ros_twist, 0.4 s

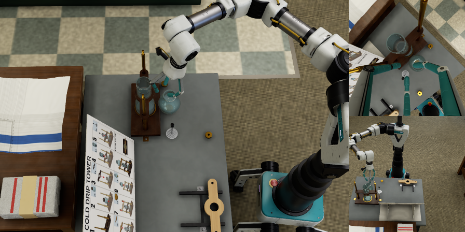R 642 -193 232, 23 0 -97, -89 -41 -21, 40, tips 0 -26 199, 23 13 199, -23 14 199. Camera 561 590 1614, 2 -44 -90, -99 -10 3

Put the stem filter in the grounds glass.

twist: {linear: {x: -0.061, y: 0.127, z: -0.154}, angular: {x: 0.02, y: 0.35, z: -0.24}}
gripper: {position: 0.030}
thumb: {thumb_x: 0.000, thumb_y: 0.014, thumb_z: 0.001}
index: {index_x: -0.009, index_y: -0.005, index_z: 0.002}
middle: {middle_x: 0.013, middle_y: -0.006, middle_z: 0.002}
